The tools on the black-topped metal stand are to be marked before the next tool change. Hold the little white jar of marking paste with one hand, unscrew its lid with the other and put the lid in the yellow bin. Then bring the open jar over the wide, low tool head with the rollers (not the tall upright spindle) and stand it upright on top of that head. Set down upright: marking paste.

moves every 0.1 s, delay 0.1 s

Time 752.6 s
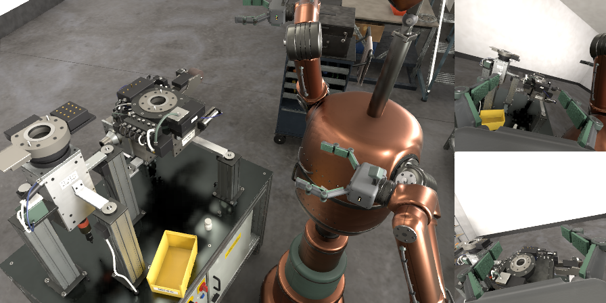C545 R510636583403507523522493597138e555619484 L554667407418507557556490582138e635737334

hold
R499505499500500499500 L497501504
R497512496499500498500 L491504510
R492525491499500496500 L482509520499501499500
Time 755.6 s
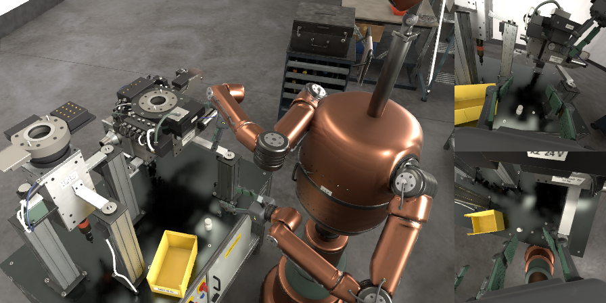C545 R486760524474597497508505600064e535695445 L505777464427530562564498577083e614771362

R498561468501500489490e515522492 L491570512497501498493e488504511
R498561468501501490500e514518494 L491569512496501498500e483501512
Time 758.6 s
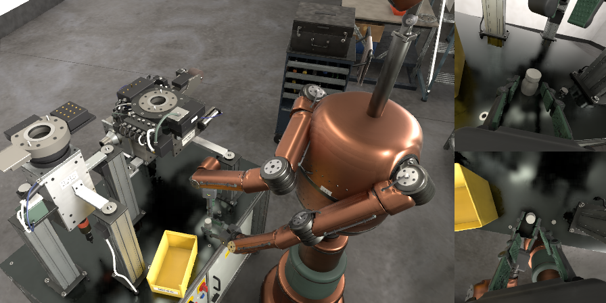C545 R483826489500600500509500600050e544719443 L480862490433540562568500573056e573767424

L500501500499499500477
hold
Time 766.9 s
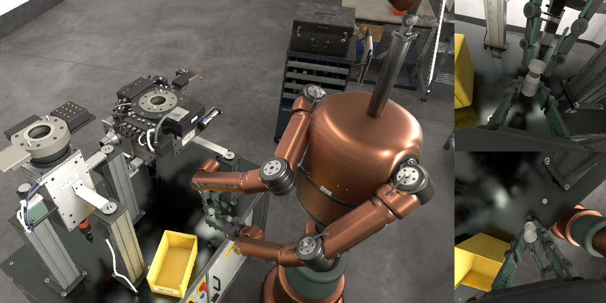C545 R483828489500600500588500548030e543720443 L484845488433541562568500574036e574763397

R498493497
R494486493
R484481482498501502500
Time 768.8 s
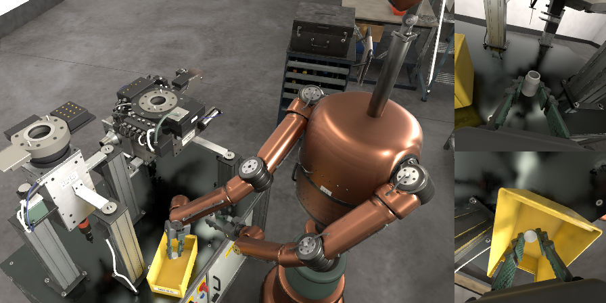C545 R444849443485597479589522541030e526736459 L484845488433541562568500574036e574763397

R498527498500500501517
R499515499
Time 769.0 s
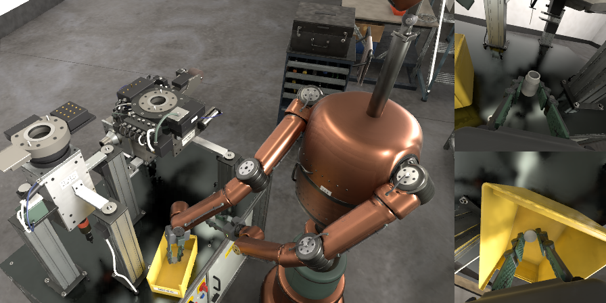C545 R443856442485597479589522541030e524742464 L484845488433541562568500574036e574763397

hold
hold
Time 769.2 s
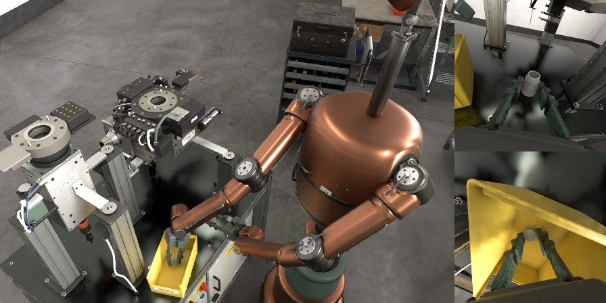C545 R443859441485597480589523541035e523745466 L484845488433541562568500574036e574763397

hold
hold
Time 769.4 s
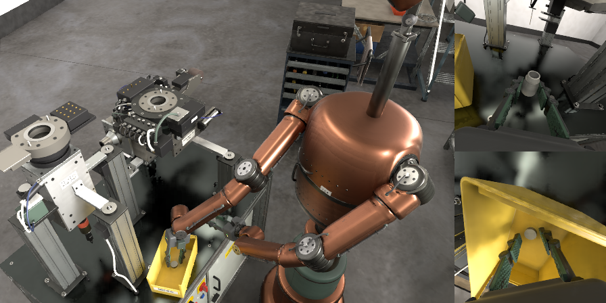C545 R443860441485597479588523541047e523745466 L484845488433541562568500574036e574763397

hold
R500500500
hold
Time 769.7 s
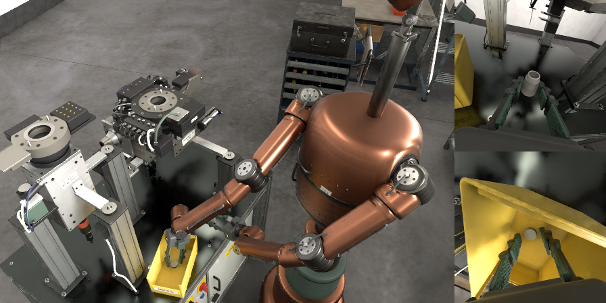C545 R443860441484597479588523541048e523745466 L484845488433541562568500574036e574763397

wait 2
R501492501 L500492503
R502482503 L499483506
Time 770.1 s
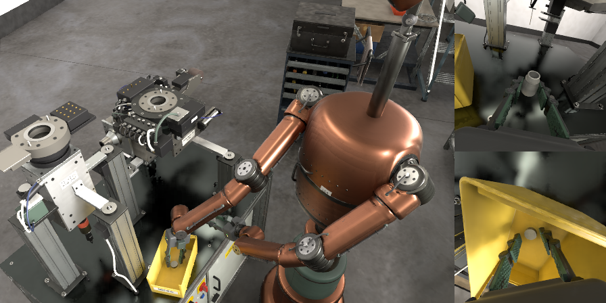C545 R443860441484597479588523541048e523745466 L484845488433541562568500574036e574763397

R504466504 L499468512
R506454505 L498457516
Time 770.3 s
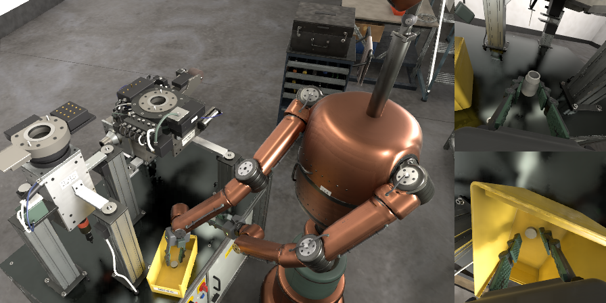C545 R443857442484597479588523541048e524743465 L484842489433541562568500574036e574763396

R506443507e514456469 L498446521
R507437507e513453471 L498440524
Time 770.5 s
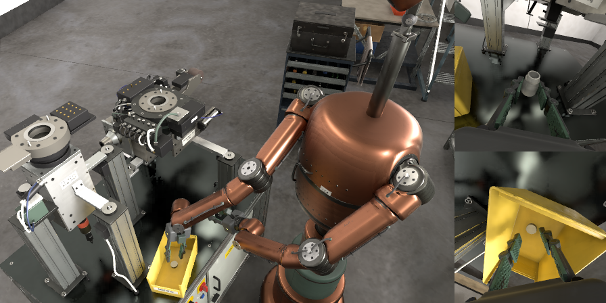C545 R444849443484596479588524541048e526738460 L484835492433541562568500574036e576764394

R506434506498502499500 L497436524
R505432504495505498500 L497436522
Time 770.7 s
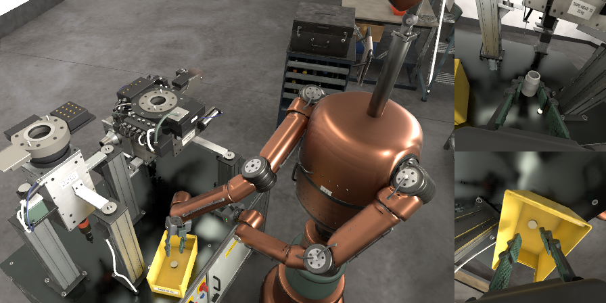C545 R445838444483596479588524541048e529730454 L483825496433541562568500573036e581768393

R503431500491508497500 L496436521e511517516
R500431497488510496500e501451490 L497436522e501508516
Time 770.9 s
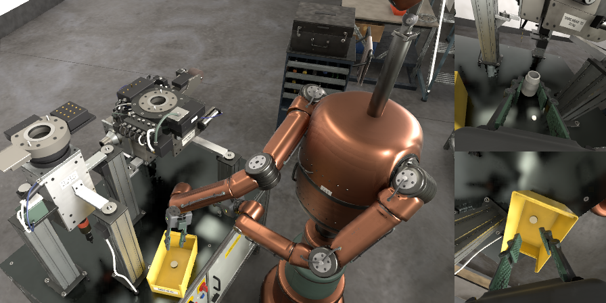C545 R446827445483596476589525537048e531722450 L483814500433541562568500573036e585773395

R499431494486512496500e499451494 L497435522500499501500e495502518
R499431493485514495500e499451496 L498435522500498501500e492499520
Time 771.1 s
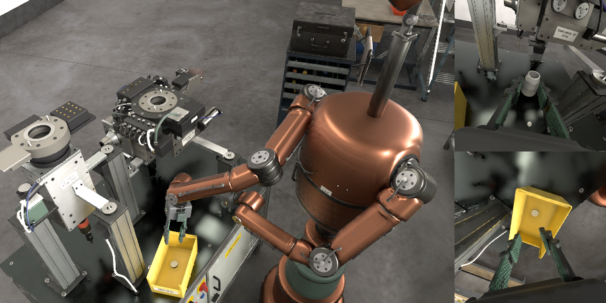C545 R446816444483594471592526530048e532714448 L482804504433541562568500573036e586775398

R501431491484515495500e502452497 L499434522500497500500e489497522
R502431490484515495500e506459496 L500434522500496500500e486494524
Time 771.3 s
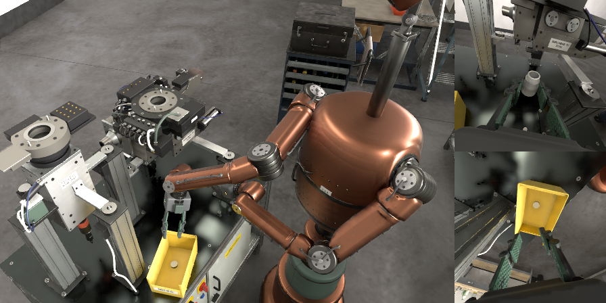C545 R445804443482592464594526520048e532706447 L482793507432541561567500574036e585775401

R502431489484515496500e510466495 L501434521501496500500
R501431488485515496500e513466495 L501434521500496501500
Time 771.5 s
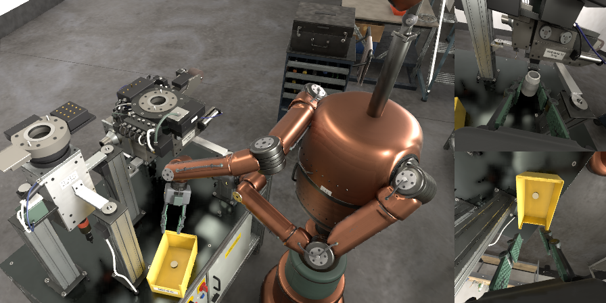C545 R446793441481588457596525509048e533699446 L482782511431541560566500575036e583774404

R502432487486515497500e516464495 L502434520500497501500
R504432487487515498500e520461495 L503434520500497500500
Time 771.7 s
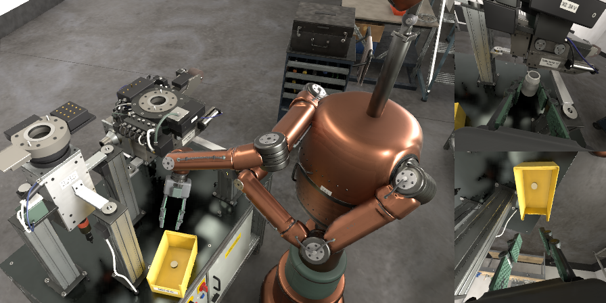C545 R446782439478585452597524498048e536693445 L482771514430540559564500577036e580773408

R506432488489514499500e524462495 L503434519500496500500e471471520
R507432489491513499500e528464494 L504434518500496500500e462456509
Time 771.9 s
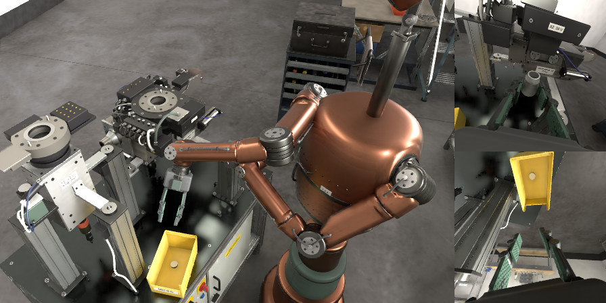C545 R447770437475581448597522488048e539687444 L482760517429541557563500578036e576770412

R507432490494512500500e530466495 L504433519e455438498
R507433492496510501500e532469495 L503434519e455431497
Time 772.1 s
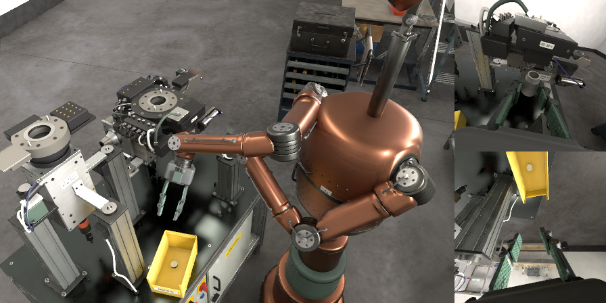C545 R448759435471579446595521479048e543681443 L483749520427541556561500579036e571764415

R508433494497509502500e532471496 L502434521e458424499
R509433497498508502500e531474497 L501435523e463420503
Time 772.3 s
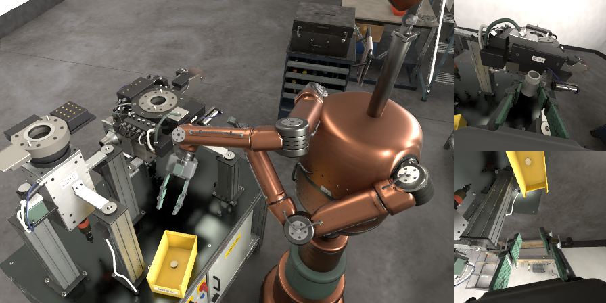C545 R449748434467577446594522473048e549675442 L483738524427541555560500580036e563752414

R509437498498506502500e528476499 L499436526e468417509
R508443500499505502500e523479500 L495439529e475421516
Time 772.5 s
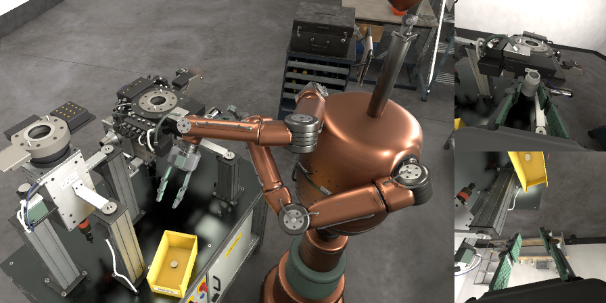C545 R450737433463576447592523468048e554671442 L483727528427541555560500580036e556740414

R506456500e517484501 L491447532e482426521
R504467501500502501500e512489501 L488456533e489439526
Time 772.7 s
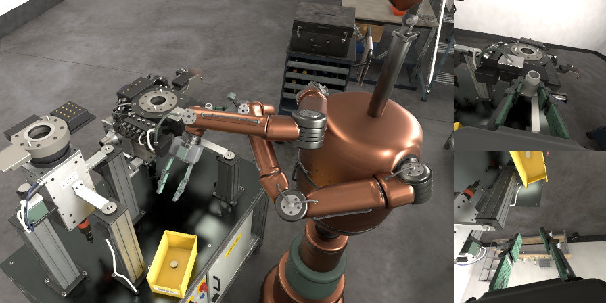C545 R452727433461575447591523465048e559667442 L482717532427541555560500580036e551726416

R502482501e506494501 L488470528e494455524
R501491500e503497501 L490482521e498471519
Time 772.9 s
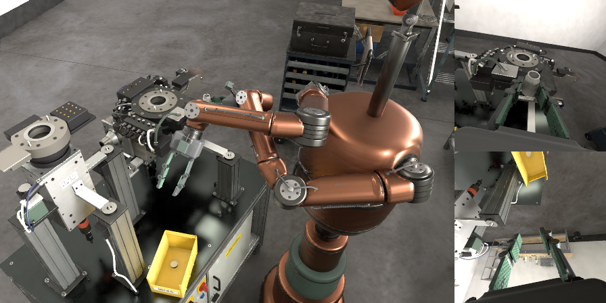C545 R452722434460575448590524464048e561665442 L480710538427541555560500580036e549714421

Re501499500 L493491512e499480510
L496496506e499485503
